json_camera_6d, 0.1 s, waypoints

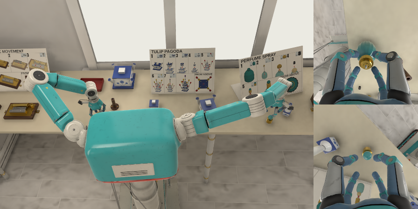R 676 36 1661, 6 63 77, -99 -7 14, 51, tips 0 -32 123, 32 0 123, 0 32 123, -32 0 123. L -353 56 1741, 7 66 75, -69 -51 51, 44, tips 0 29 123, 29 0 123, 0 -29 123, -29 0 123. Base. Camera 1431, -7 -65 -76
{"right": {"position": [0.676, 0.036, 1.661], "rotation": [-0.140, 0.771, -0.621, -0.988, -0.071, 0.135], "gripper": 0.051, "thumb": [0.000, -0.032, 0.123], "index": [0.032, 0.000, 0.123], "middle": [0.000, 0.032, 0.123], "ring": [-0.032, 0.000, 0.123]}, "left": {"position": [-0.353, 0.056, 1.741], "rotation": [-0.720, 0.554, -0.418, -0.691, -0.510, 0.513], "gripper": 0.044, "thumb": [0.000, 0.029, 0.123], "index": [0.029, 0.000, 0.123], "middle": [0.000, -0.029, 0.123], "ring": [-0.029, 0.000, 0.123]}, "base": [0.000, 0.000, 0.000]}

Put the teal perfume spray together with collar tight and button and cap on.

{"right": {"position": [0.676, 0.036, 1.661], "rotation": [-0.134, 0.767, -0.627, -0.989, -0.065, 0.132], "gripper": 0.051, "thumb": [0.000, -0.032, 0.123], "index": [0.033, 0.000, 0.123], "middle": [0.000, 0.033, 0.123], "ring": [-0.033, 0.000, 0.123]}, "left": {"position": [-0.354, 0.055, 1.742], "rotation": [-0.722, 0.552, -0.416, -0.688, -0.512, 0.514], "gripper": 0.042, "thumb": [0.000, 0.027, 0.123], "index": [0.027, 0.000, 0.123], "middle": [0.000, -0.026, 0.123], "ring": [-0.026, 0.000, 0.123]}, "base": [0.000, 0.000, 0.000]}
